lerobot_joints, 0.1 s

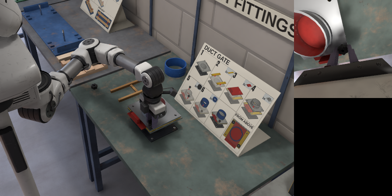R joints -39 91 80 121 84 98 98, 620 -152 104, 0 0 -100, -1 -100 0, 29. Torso joints 629. Base. Camera 89 -928 1030, 42 64 -65, 84 -54 1
{"j1.pos": -38.6, "j2.pos": 91.3, "j3.pos": 80.1, "j4.pos": 121.2, "j5.pos": 83.6, "j6.pos": 97.9, "j7.pos": 97.6, "grip.pos": 26, "t1.pos": 629.5, "forward.pos": 0.0, "left.pos": 0.0, "turn_left.pos": 0.0}

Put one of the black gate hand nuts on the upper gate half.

{"j1.pos": -38.7, "j2.pos": 91.7, "j3.pos": 80.3, "j4.pos": 121.2, "j5.pos": 83.4, "j6.pos": 97.4, "j7.pos": 129.9, "grip.pos": 19, "t1.pos": 627.7, "forward.pos": 0.0, "left.pos": 0.0, "turn_left.pos": 0.0}
